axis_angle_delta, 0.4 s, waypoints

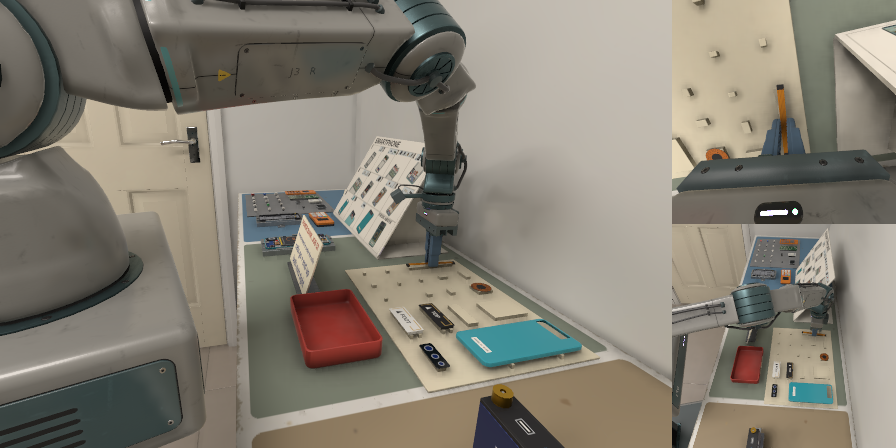R 695 176 24, -1 0 -100, 36 93 0, 8. Base. Camera 148 -350 323, 48 83 -29, 87 -49 1

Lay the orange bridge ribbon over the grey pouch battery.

position: -2.5 0.7 5.6; rotation: 0.05 -0.02 1.00 0.7; gripper: 0.7
base: 0.0 0.0 0.0
